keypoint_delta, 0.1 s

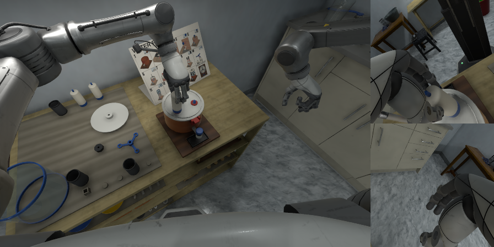R 419 468 406, 0 100 0, 91 0 -42, 42, tips 14 22 134, 26 79 135, 7 80 135, -11 44 71. L -35 438 426, 1 100 0, -55 0 84, 33, tips 14 -25 134, 26 -73 136, 6 -75 135, -11 -44 68. Base. Head -6 55. Camera 673, 0 83 56, 100 0 0

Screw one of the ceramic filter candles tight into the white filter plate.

R501500500496500502504500498t500500500m500500500r500500500 L503500500515500511479500487t500501500i500499500m501499500r500500502 B500500500 E500500
